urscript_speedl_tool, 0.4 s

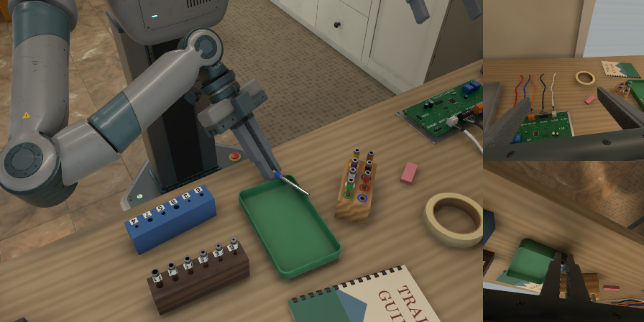R 28 616 566, 47 77 -43, 67 1 74, 10. L 376 415 771, 23 54 -81, -90 -19 -39, 128. Camera 650, -3 72 69, 100 4 0

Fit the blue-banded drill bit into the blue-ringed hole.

speedl(in_tool([-0.100, 0.002, -0.111, 0.00, 0.00, 0.00]), a=5) # right
rq_move(255) # right
speedl(in_tool([0.000, 0.000, 0.000, 0.00, 0.00, 0.00]), a=5) # left
rq_move(0) # left
